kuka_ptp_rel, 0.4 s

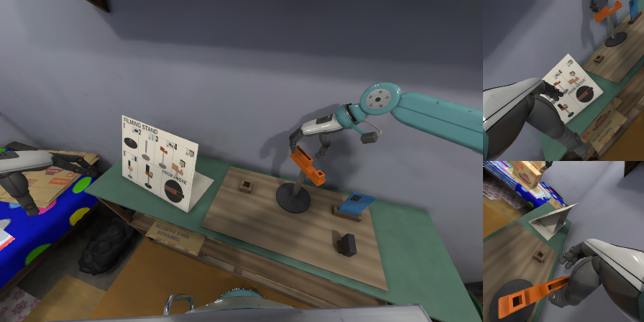R joints 90 58 -86 98 103 -56 -26, 498 -225 280, 1 0 -100, 48 88 1, 58, tips 11 10 123, 22 83 126, 4 82 125. L joints 1 56 38 126 83 -98 -9, 347 403 322, 0 -1 -100, -87 49 -1, 96, tips 15 12 123, 21 -106 124, 4 -106 125. Torso joints 383. Base. Camera 124 -3 639, 69 -2 -73, -3 -100 0

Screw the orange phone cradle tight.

R: PTP_REL {A1 -2.02, A2 0.15, A3 0.75, A4 -4.32, A5 8.36, A6 -5.66, A7 -19.54}
R: GRIP(57.1)
R: SET_thumb({thumb_x 1.5, thumb_y 0.0, thumb_z 0.5})
R: SET_index({index_x -0.9, index_y -0.3, index_z 0.1})
L: PTP_REL {A1 -0.07, A2 -0.07, A3 -0.01, A4 -0.02, A5 -0.07, A6 0.03, A7 -0.08}
